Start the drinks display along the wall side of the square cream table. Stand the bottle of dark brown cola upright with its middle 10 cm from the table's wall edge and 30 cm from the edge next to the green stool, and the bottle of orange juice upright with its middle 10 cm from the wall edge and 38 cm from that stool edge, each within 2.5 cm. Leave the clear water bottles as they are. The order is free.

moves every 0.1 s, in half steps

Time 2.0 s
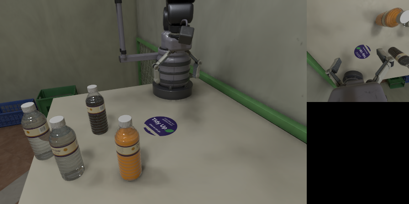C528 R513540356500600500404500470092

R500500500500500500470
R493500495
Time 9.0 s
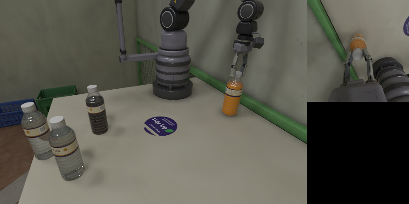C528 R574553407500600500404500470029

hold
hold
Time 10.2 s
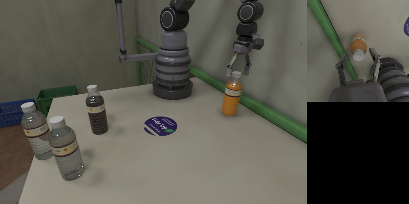C528 R574553407500600500404500470062

R500484500
R496466498
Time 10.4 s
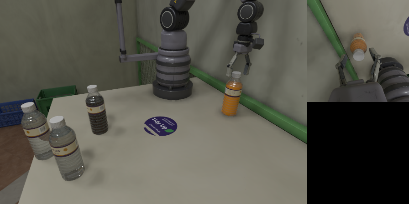C528 R574552407500600500404500470062

R475452494
R447446489
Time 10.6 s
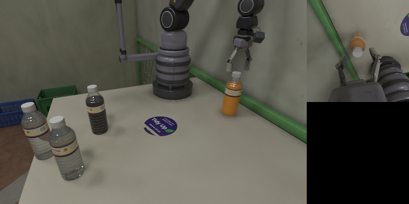C528 R572547406500600500404500470062

R418460484
R399480480
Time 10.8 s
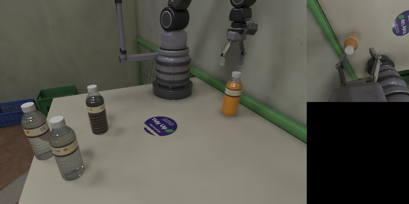C528 R564542405500600500404500470062

R393494477
R391500477
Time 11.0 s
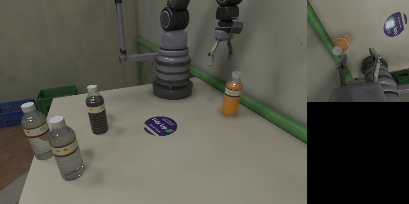C528 R552541402500600500404500471062

R391500477
R389500477
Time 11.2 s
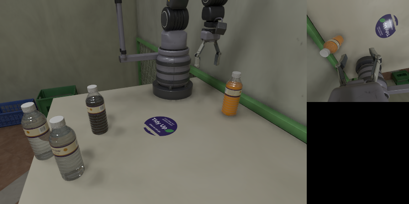C528 R541541400500600500404500471062

R389502477
R389502477
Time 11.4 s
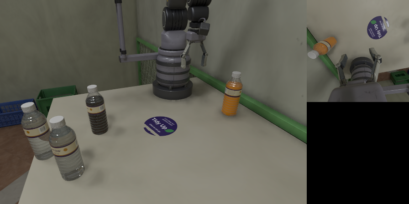C528 R529541398500600500404501471062

R389500475
R389500475
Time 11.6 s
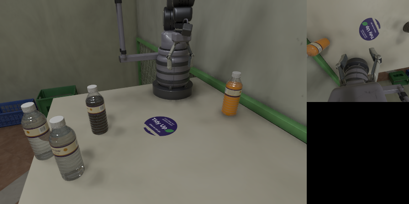C528 R517541395500600500404501471062

R389502475
R389502475
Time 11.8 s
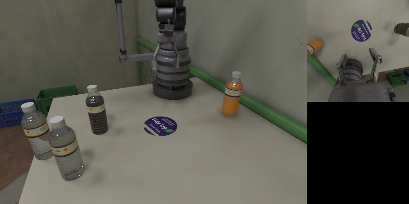C528 R505541393501600500404501471062

R389500475
R389500477
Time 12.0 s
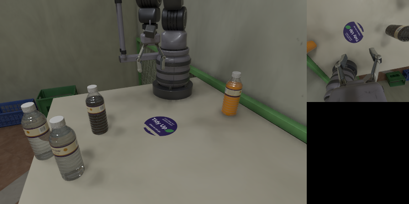C528 R493541390500600500404501471062

R391500477
R389500475
